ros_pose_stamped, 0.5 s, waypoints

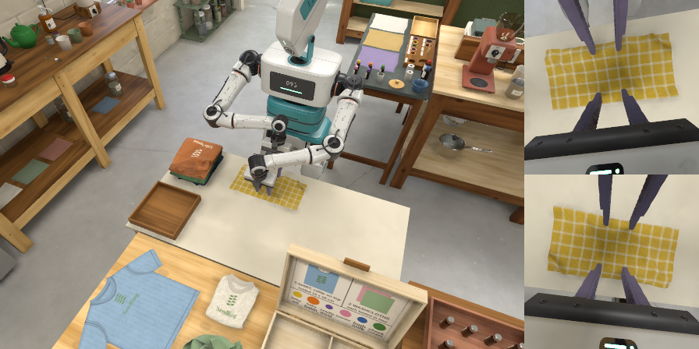R 358 13 844, 26 1 -97, 4 -100 0, 46. L 473 16 843, -26 -1 -96, -4 100 0, 46. Base. Camera 1292 377 2018, -59 -26 -76, -41 91 0
right_pose: {position: {x: 0.3582, y: 0.0134, z: 0.8436}, orientation: {x: -0.991, y: -0.017, z: -0.129, w: 0.002}}
right_gripper: {position: 0.0460}
left_pose: {position: {x: 0.4730, y: 0.0158, z: 0.8429}, orientation: {x: 0.018, y: -0.991, z: 0.001, w: 0.133}}
left_gripper: {position: 0.0461}
base: {forward: 0.0000, left: 0.0000, turn_left: 0.000}

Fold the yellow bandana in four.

right_pose: {position: {x: 0.3586, y: 0.0132, z: 0.8244}, orientation: {x: -0.991, y: -0.018, z: -0.129, w: 0.002}}
left_pose: {position: {x: 0.4730, y: 0.0159, z: 0.8241}, orientation: {x: 0.019, y: -0.991, z: 0.002, w: 0.133}}
